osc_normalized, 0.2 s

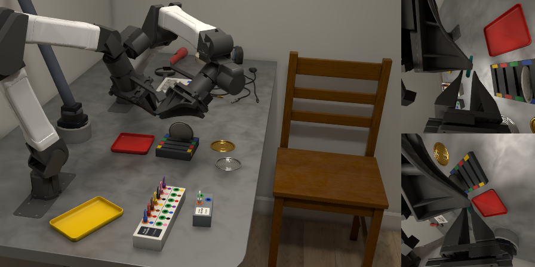R 260 -57 132, 20 46 -86, -41 -76 -50, 8. L 280 -58 130, -54 -54 -64, 33 57 -75, 22. Camera 594 -1229 656, -16 89 -43, 98 18 2

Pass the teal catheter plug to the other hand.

[0.000, 0.000, 0.000, 0.000, 0.000, 0.000, 1.00, -0.001, 0.000, -0.003, 0.008, -0.001, 0.001, 0.97]
